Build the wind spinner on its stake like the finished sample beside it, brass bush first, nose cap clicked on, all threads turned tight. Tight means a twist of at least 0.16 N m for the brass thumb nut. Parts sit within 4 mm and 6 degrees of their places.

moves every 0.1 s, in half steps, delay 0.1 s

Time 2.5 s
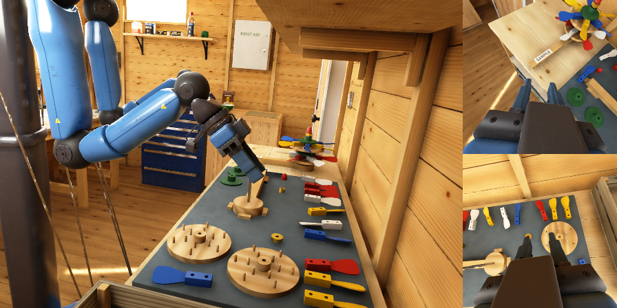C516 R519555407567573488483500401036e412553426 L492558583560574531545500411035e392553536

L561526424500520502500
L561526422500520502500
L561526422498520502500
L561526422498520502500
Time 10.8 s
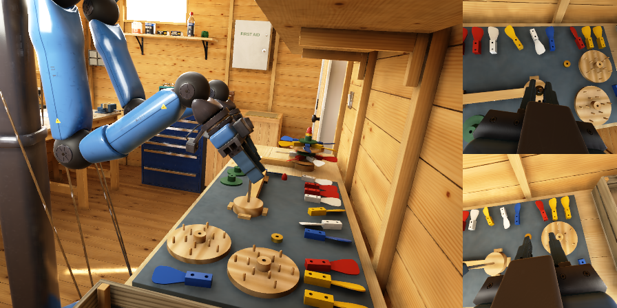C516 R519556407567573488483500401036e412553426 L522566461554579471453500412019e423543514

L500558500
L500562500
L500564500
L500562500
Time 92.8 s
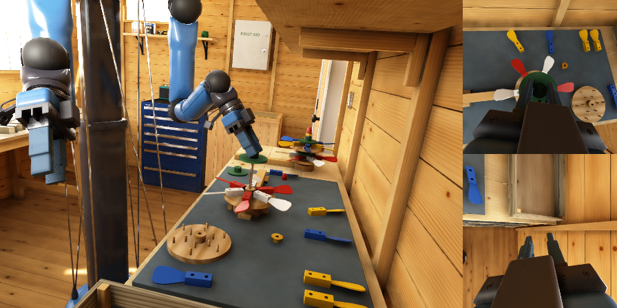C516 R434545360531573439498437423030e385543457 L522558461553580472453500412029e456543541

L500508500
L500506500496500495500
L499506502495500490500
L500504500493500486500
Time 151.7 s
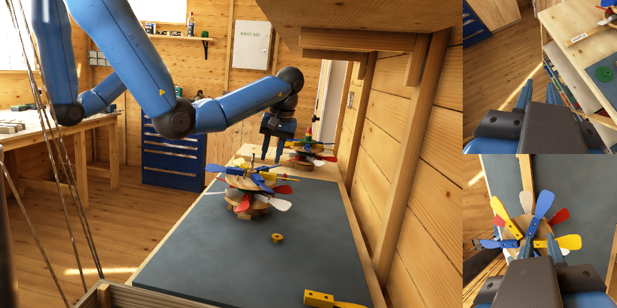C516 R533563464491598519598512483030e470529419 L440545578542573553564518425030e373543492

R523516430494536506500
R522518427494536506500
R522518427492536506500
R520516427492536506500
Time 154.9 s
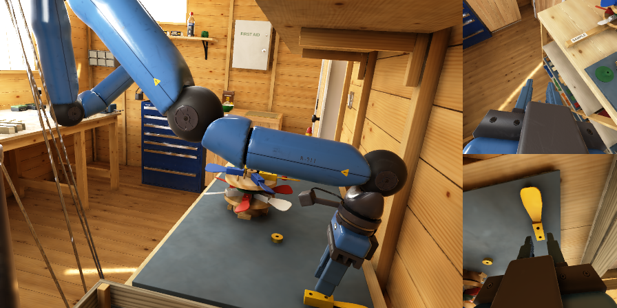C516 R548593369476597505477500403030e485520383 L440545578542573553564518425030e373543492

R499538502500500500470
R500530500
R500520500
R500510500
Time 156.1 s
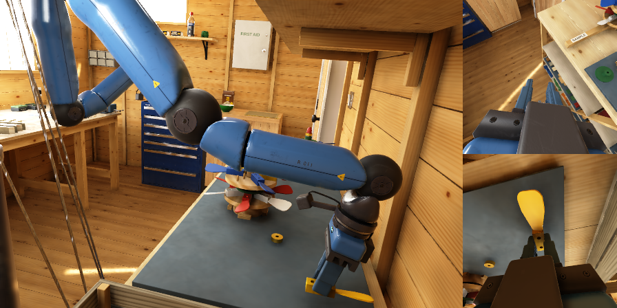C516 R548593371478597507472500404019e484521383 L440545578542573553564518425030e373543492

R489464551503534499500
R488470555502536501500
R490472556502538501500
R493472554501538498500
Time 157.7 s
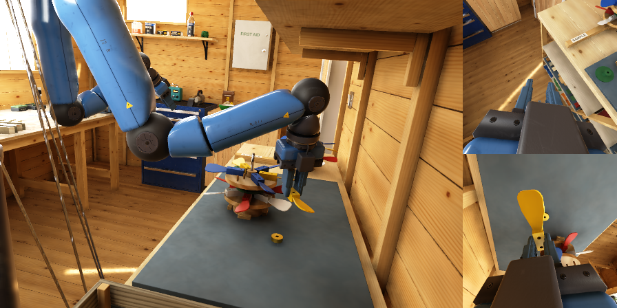C516 R539567417503597524401507484019e463535398 L440545578542573553564518425030e373543492

R479482550502536501500
R473486550502538501500
R469492551501538503500
R462496551503536503500
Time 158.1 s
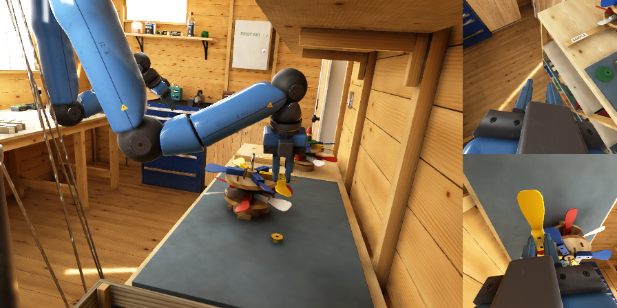C516 R534564429509597523401506513019e457537401 L440545578542573553564518425030e373543492

R458498549503536503500
R453500548501538503500
R452498549501538503500
R452496549503536505500
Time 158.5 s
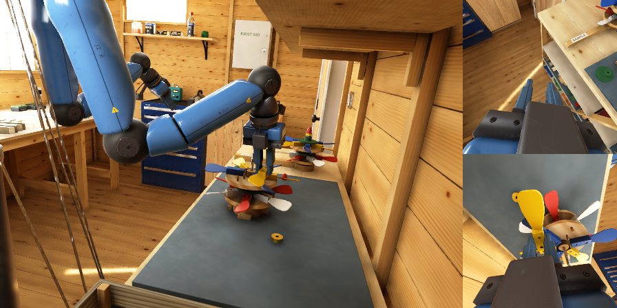C516 R525563440514597521409504540019e449540403 L440545578542573553564518425030e373543492

R452496549503536505500
R458496545501534503500
R462500538501530503500
R474510527503520503500
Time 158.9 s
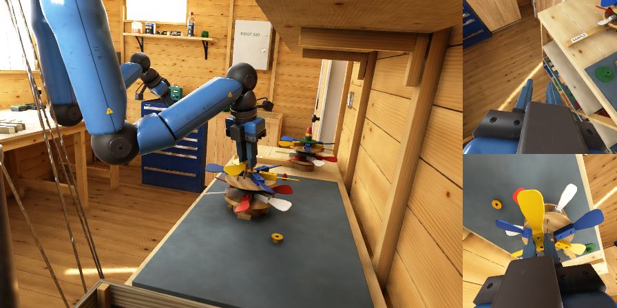C516 R515563450517597518422502563019e443541405 L440545578542573553564518425030e373543492

R485516514501512503500
R494512504
R499504502
hold
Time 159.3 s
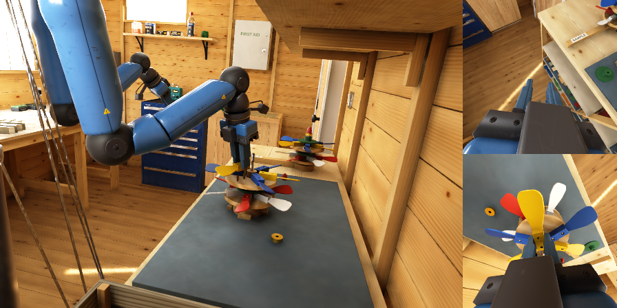C516 R512565453517597517428500569019e440542405 L440545578542573553564518425030e373543492

hold
R500514500
R498528499503500499500
R499530497
R499524497
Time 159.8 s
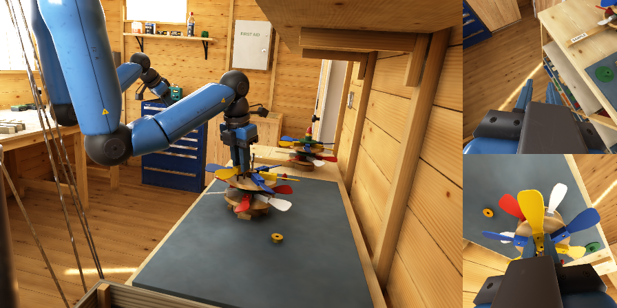C516 R512568453517597518427500569019e439542404 L440545578542573553564518425030e373543492

R500520500
R500518500498500499511
R500510500
hold
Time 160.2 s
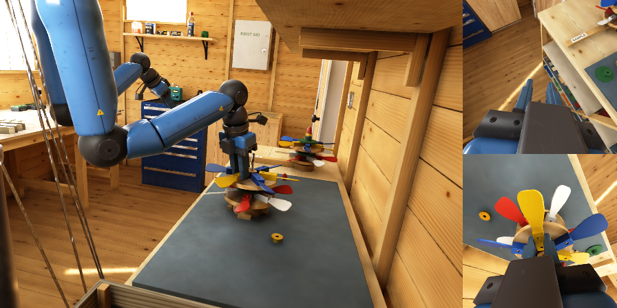C516 R512573453517597518428500569019e437542403 L440545578542573553564518425030e373543492

hold
hold
hold
hold
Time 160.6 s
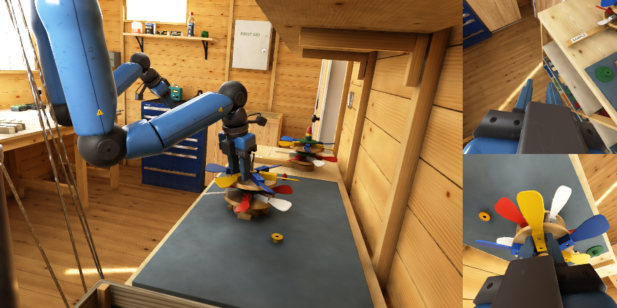C516 R512574453518597518428500569030e437542403 L440545578542573553564518425030e373543492

hold
R498480499 L515506494498502499500
R501460496 L532516485498506499500
R513444485498496493500 L551526479498508499500
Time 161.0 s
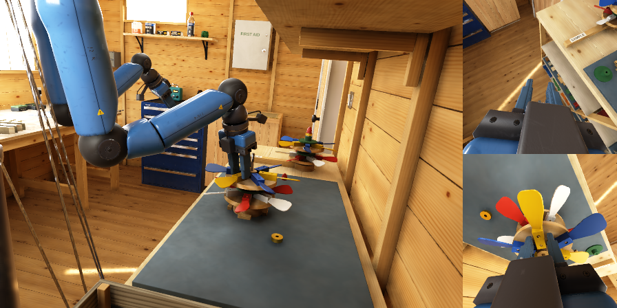C516 R512571453518597518427500569030e438542403 L442546577543574552563517424030e373543493

R527436469497492484500 L566534471496510501512
R539444452494490475500 L578538467494512500500
R549454440491488470500 L583540464494512498500
R553462435490486467500 L585540465494514498500
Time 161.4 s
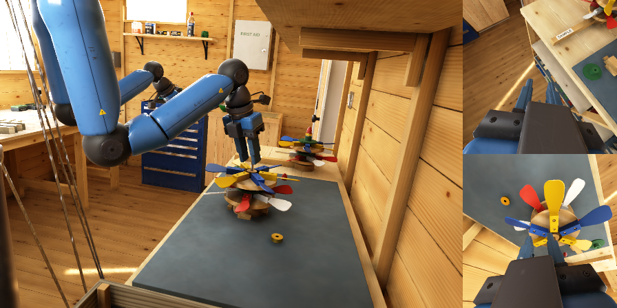C516 R518558445530594516424513564030e439542403 L458554571547575546557514419032e376543494

R553466435490486465500 L585542465494514498500
R553470435490488465500 L586542463492514497500
R552470437490488467500 L586542463492514497500
R548470444491488470500 L586542463494514498500
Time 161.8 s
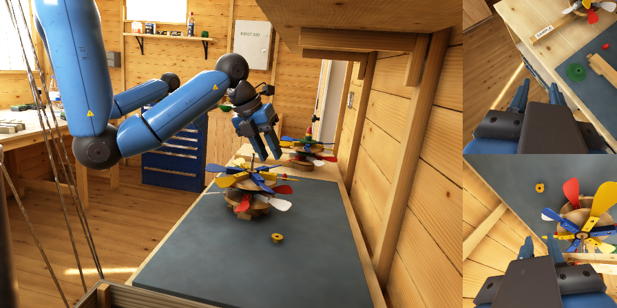C516 R530551431552584514425537554030e436542400 L477564563552577537549510413042e382542497

R540474450492490472500 L586542463494514500500
R530482461494492479500 L583542464494514500500
R521488475496494486500 L583542464494514498500
R510492489498498493500 L583544464492514497500
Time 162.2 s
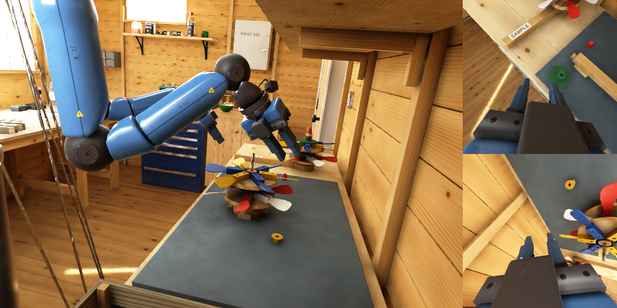C516 R538546421565575515429553546030e433543398 L495574555555578529539506408042e392539500

R503498497499500497500 L581546466492512497500
R500500500 L571544469494512498500
L559542475496510499500
L537538485498506499500
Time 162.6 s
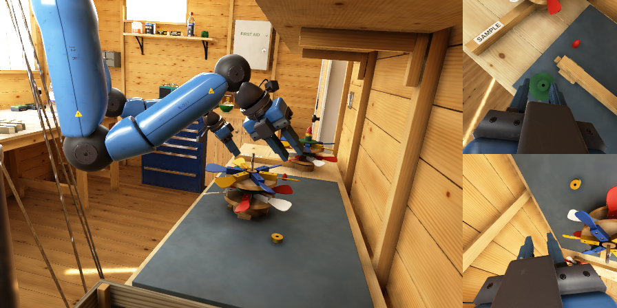C516 R539545420567573514430555545030e433543397 L512584548558579520531501405042e404535503

L517530493
L505516497
hold
hold
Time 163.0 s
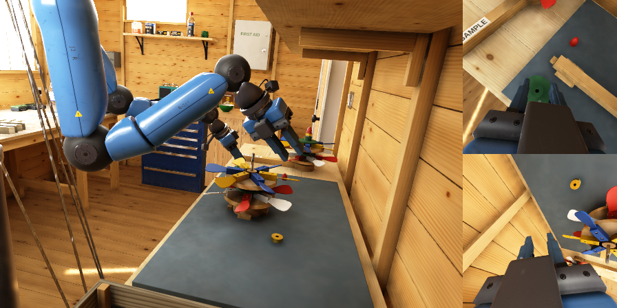C516 R539545420566573514430555545030e433543397 L516589546559579518529500404042e409532504

hold
hold
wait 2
L497500501
hold
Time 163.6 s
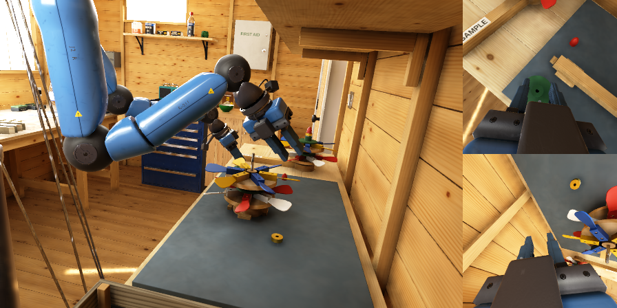C516 R539545420566573514430555545030e433543397 L516589546559579518529500404042e409532504

hold
hold
L500522500498502499500
L500542500498502499460
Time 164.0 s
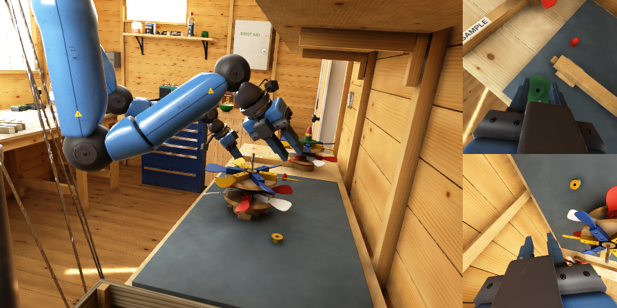C516 R539545420566573514430555545030e433543397 L516590546559579518529500404042e408532504

L500544500500502500460
L502534501500500500460
L500518500500500500465
hold
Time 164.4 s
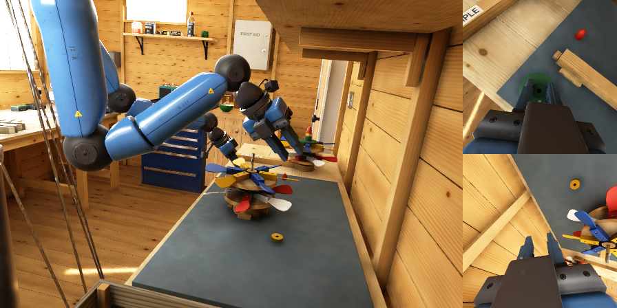C516 R539545420567573514430555545030e433543397 L516597546560578517528500404029e411531505

L496512499
hold
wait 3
L496494499
L497474495
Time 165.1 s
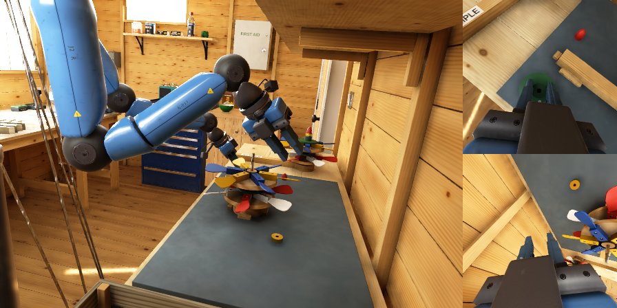C516 R539545420566573514430555545030e433543397 L516597546560578517528500404029e411531506

L508446482499504502500
L514434463499508502500
L520434439499510502500
L524438421499514502500
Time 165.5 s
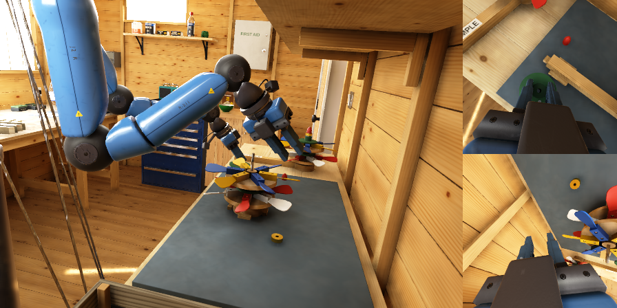C516 R539545420566573514430555545030e433543397 L518586541559579515524500403029e409532504

L526442416499516502500
L523444417500516500500
L521444416500516500500
L518444413498516499500
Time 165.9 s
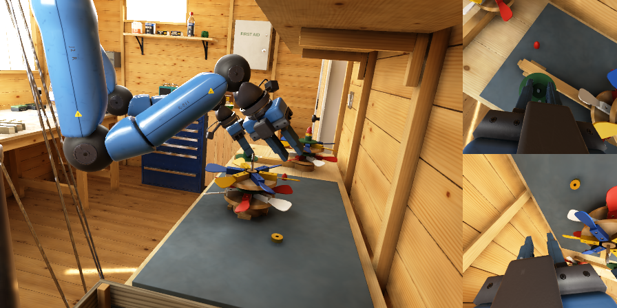C516 R539545420566573514430555545030e433543397 L523573522560580508513500401029e411532499

L514446412498516499500
L512446411499516497500
L509448410501516498500
L503452408501516498500
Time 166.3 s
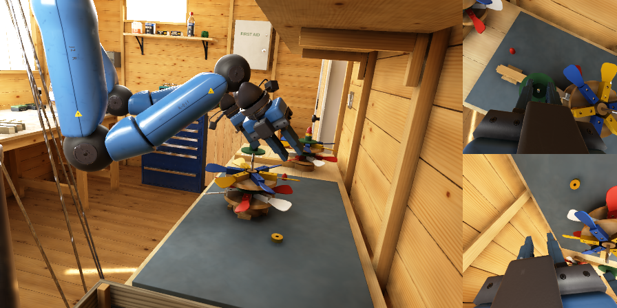C516 R539545420566573514430555545030e433543397 L527561502561579500501499400029e413532493

L499454407499516497500
L495456406499516497500
L491458405499516497500
L489462406498518499500
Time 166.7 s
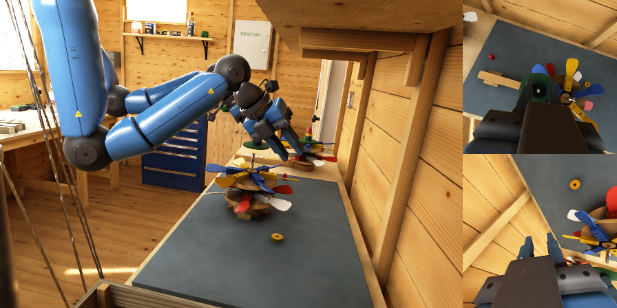C516 R539545420566573514430555545030e433543397 L526551481562578493489500401029e414531488

L485468413500516500500
L483478423500514500500
L488498448500510500500
L494514473
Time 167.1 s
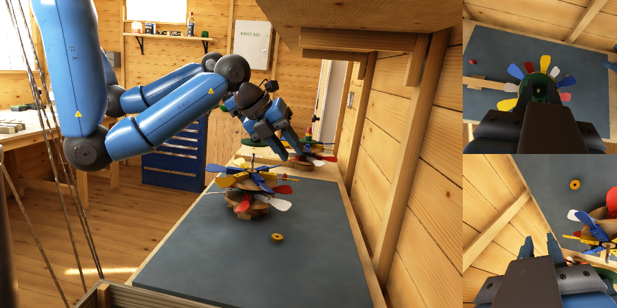C516 R539545420566573514430555545030e433543397 L523545463561578486478500403029e414531482

L497514491
hold
hold
hold
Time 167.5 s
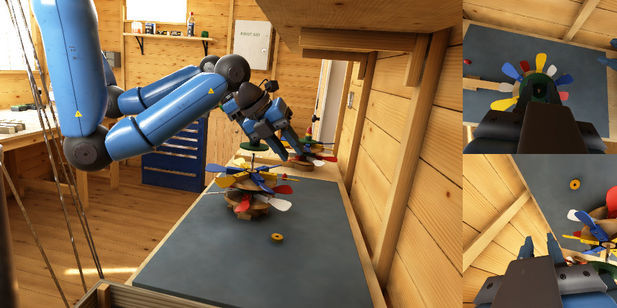C516 R539545420566573514430555545030e433543397 L522548461561578485477500403029e413531481

L500512500
L500524500
L499524502
L499520502
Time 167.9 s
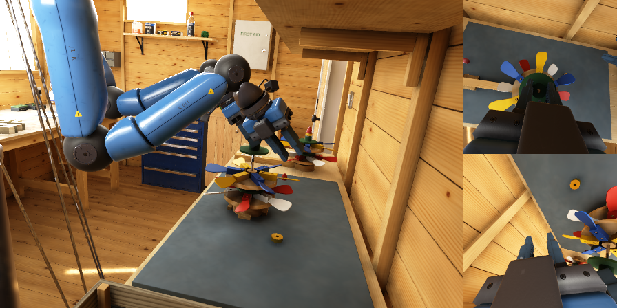C516 R539545420566573514430555545030e433543397 L522551461560578485477500403029e413532481

L500524500
L500528500
L502524501502502507500
L502518501503502511500
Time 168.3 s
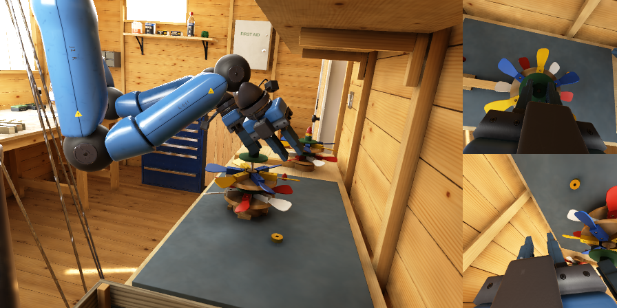C516 R539545420566573514430555545030e433543397 L522557461560579485477500403029e411533481

L503510499501500509500
L501508498
L498504499500500494500
L497502501498500487500
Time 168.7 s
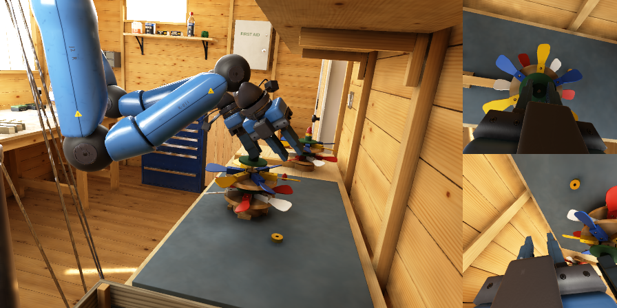C516 R539545420566573514430555545030e433543397 L523559461556582486476499403029e414531481

L497500501495500484500
L497498501496500486500
L500500500499500497500
L501500498501500509500
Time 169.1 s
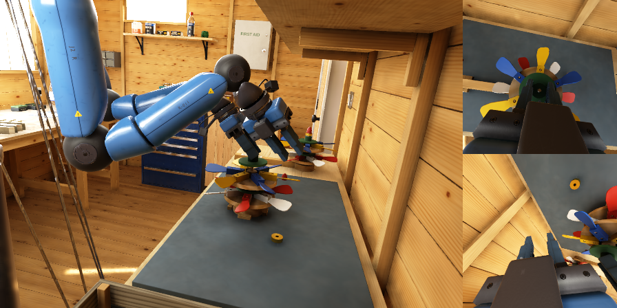C516 R539545420566573514430555545030e433543397 L522559461564575484476499403029e408534482

hold
L502500501501500503500
hold
hold
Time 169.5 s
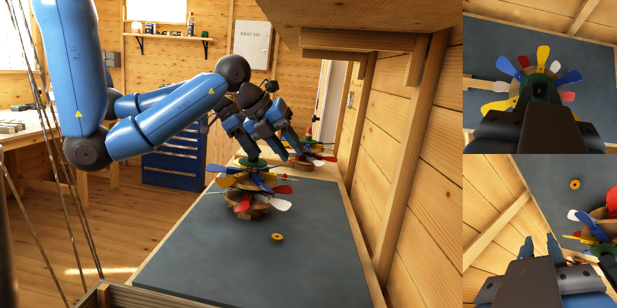C516 R539545420566573514430555545030e433543397 L523560461560578485476499403029e410533481

L500510500
L500524500
L500528500
L500524500500500500512
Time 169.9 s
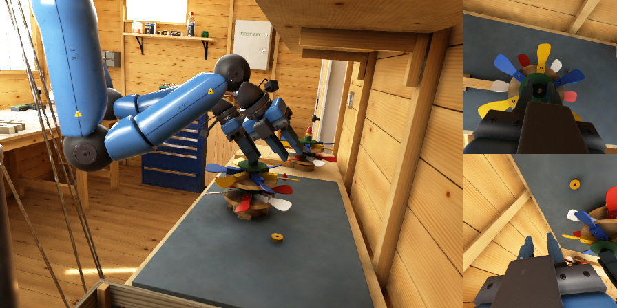C516 R539545420566573514430555545030e433543397 L522563461560578485476499403029e410533482

L500514500
hold
hold
hold
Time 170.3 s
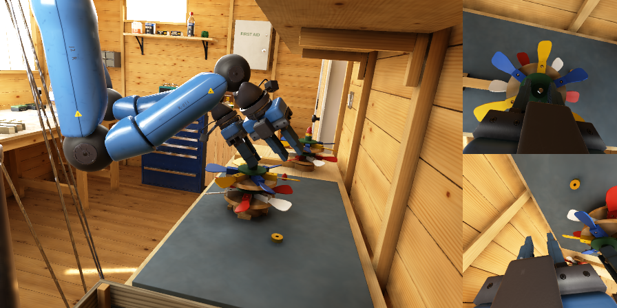C516 R539545420566573514430555545030e433543397 L522565461560578485476499403040e409534482

hold
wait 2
R499498502498492499500 L493482502
R499496504496484501500 L484462505500498500500
R499494502494478500500 L465454518498490499500
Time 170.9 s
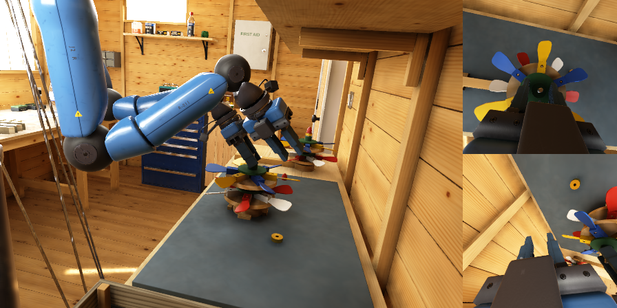C516 R539545420566573516429555543030e433543397 L522564461561578485476499403041e409534482

R501492504490472499512 L449456534494482500500
R500494506488468498500 L438466555492474497500
R500496506488466498500 L432476572492468497500
R497498508488466498500 L434486584492466497500
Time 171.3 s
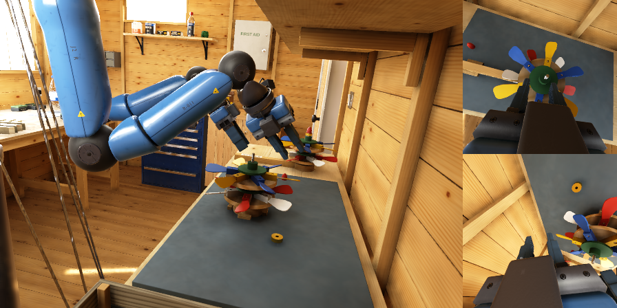C516 R539544421563574523422558524030e435543397 L512555469563577490489496401041e400537484

R497498508488464498500 L442490593492466497500
R497498508489464496500 L447492596493466496500
R496498507489466494500 L447494596495466496500
R492500506487466494500 L445494596495466496500
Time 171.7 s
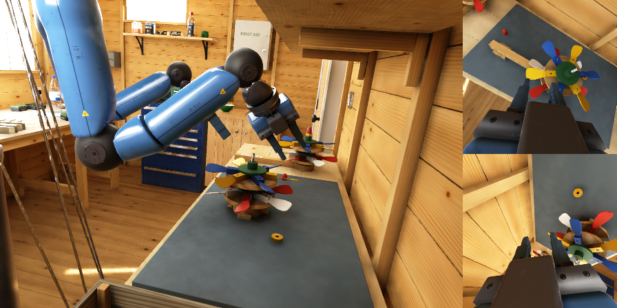C516 R539544423556576533421561497042e439542397 L499552488566575501514490401041e387541487

R489498507487466494500 L444492593495466496500
R489496509487466494500 L441492594493464496500
R487496508485466493500 L441494594493464496500
R485498508485466493500 L442494593495466496500
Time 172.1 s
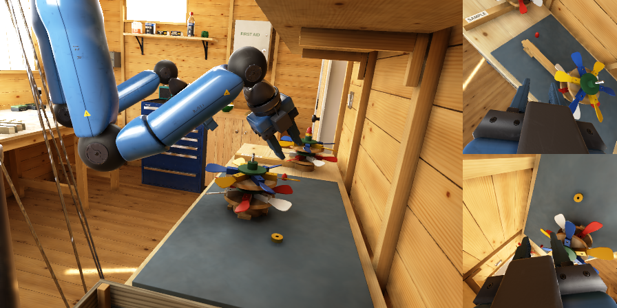C516 R537544425551577540428563471042e440542397 L486550509566573515538484409041e377543489

R483498507485466493500 L442492593494466498500
R481498506485466493500 L440492592494466498500
R482498504488466492500 L442494593495466496500
R482498503488466492500 L440494592495466496500
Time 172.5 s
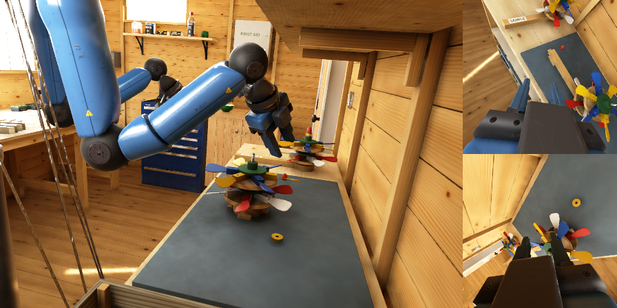C516 R533543426544579543443562446042e441542397 L473549529563573528560479423041e370543488

R482500503487466494500 L440492592495466496500
R484500499489466494500 L440494592495466496500
R484500497489466494500 L440494592493464496500
R486500498489466494500 L438492591496464494500
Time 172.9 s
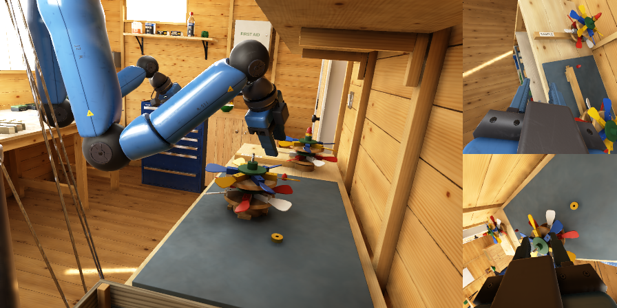C516 R529543427536580547463559428042e442542397 L460547550556573540576473441041e369543487

R488502498492464493500 L438492591496466494500
R489504496492464491500 L443494584495468496500
R489506496492464491500 L450496574494472498500
R492506497492466491500 L462496559496478499500
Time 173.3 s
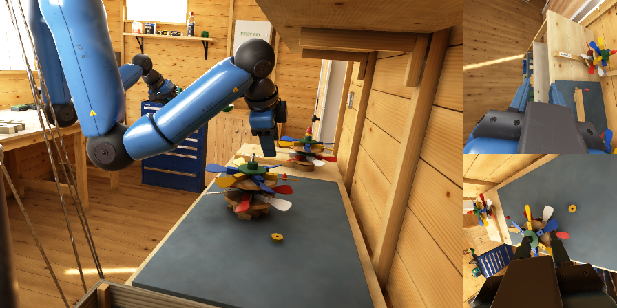C516 R526543426528582550488555417042e445541396 L446546569548573550587467464041e371543489

R496508499493466489500 L472498539499484497500
R501510498495464490500 L485498520
R503512499496464488500
R503516499496466488500
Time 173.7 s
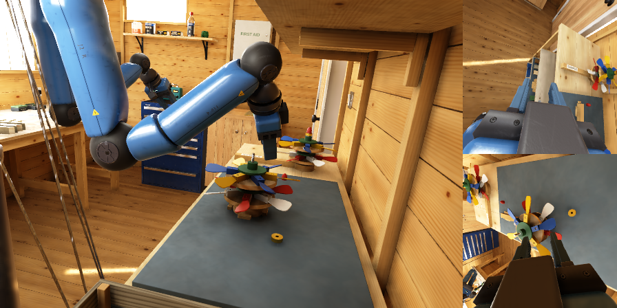C516 R525545426520583553515551415042e447541396 L440545578543573554590465475041e373543492

R502518501496466488500
R504518501496466486500
R506518500497466484500
R507520498498466487500
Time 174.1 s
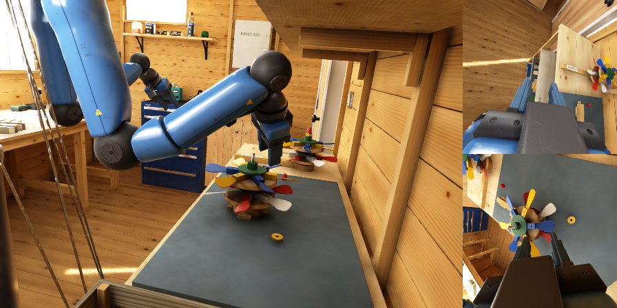C516 R526549426514583555542545421042e448540395 L440545578543573554590465475041e373543492

R508522496498466487500
R507524492501466485500
R505524491501466485500
R506524489500466487500
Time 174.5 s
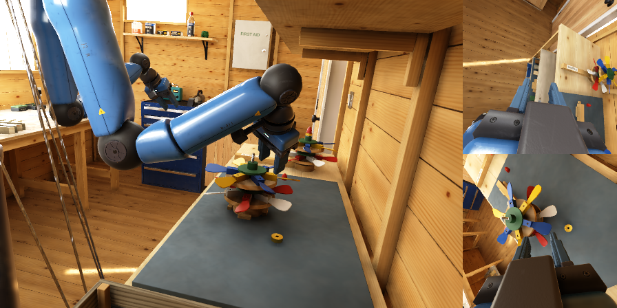C516 R528554425508582557566539435042e451540395 L440545578543573554590466475041e373543492

R506524489502466488500
R508526490502466486500
R509530492502466486500
R511532493502466486500
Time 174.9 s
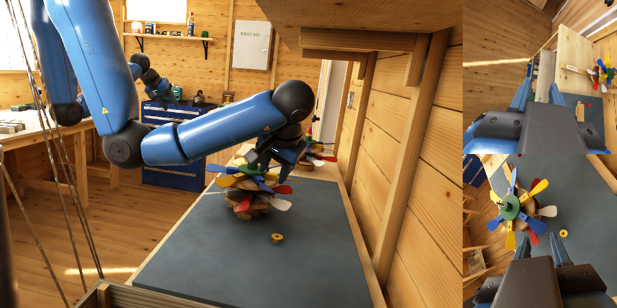C516 R529560423501580560584532456042e453539394 L440545578543573554590466475041e373543492

R511532493503466484500
R512536496503466484500
R513538498503466484500
R513540500503466484500
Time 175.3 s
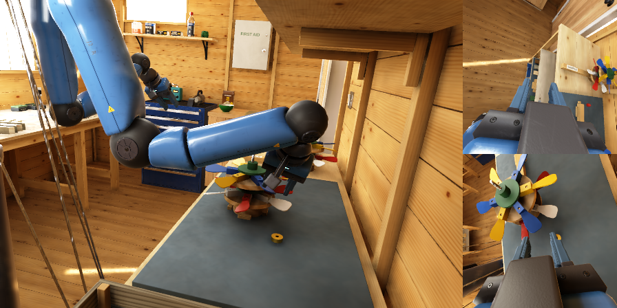C516 R532568421494579561595523481042e458538393 L440545578543573554590466475041e373543492

R512542502503466484500
R511546504503468484500
R511548506501468484500
R509546505501470484500
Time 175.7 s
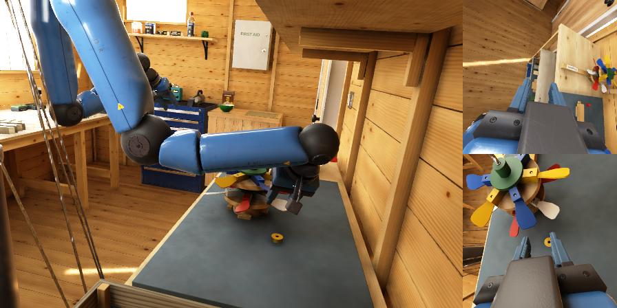C516 R534577422487578561599511507042e463536393 L440545578543573554590466475041e373543492

R505544504502472486500
R503538503501480490500
R501532503500490494500
R499518502501496498500
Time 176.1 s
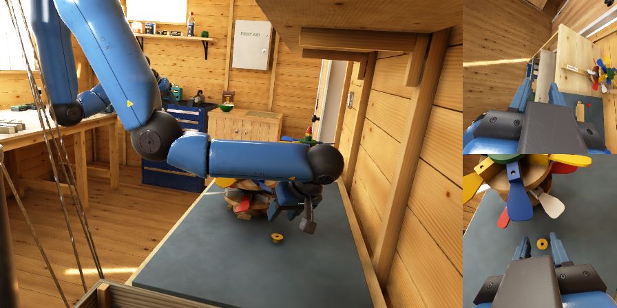C516 R536587423483579559596501527042e467534393 L440545578543573554590466475041e373543492

hold
hold
R498512499
R496528501
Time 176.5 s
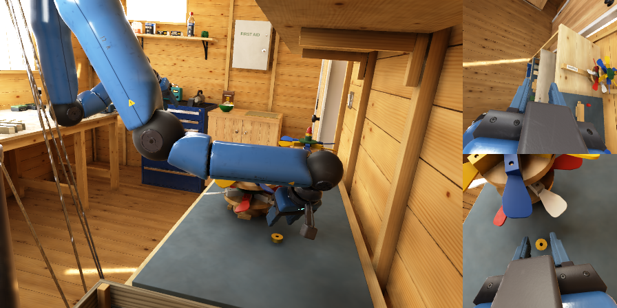C516 R536590423482579559596500529042e467533393 L440545578543573554590466475041e373543492

R496536501
R498536499500500500460
R501530498500500500460
R500522500501500498460
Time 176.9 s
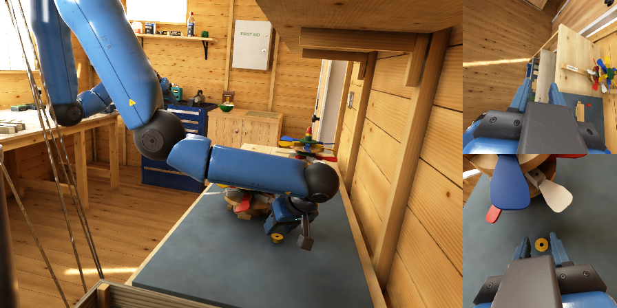C516 R535597423482579559596500529042e468533393 L440545578543573554590466475041e373543492

R500512500
hold
hold
R498500499498500499460
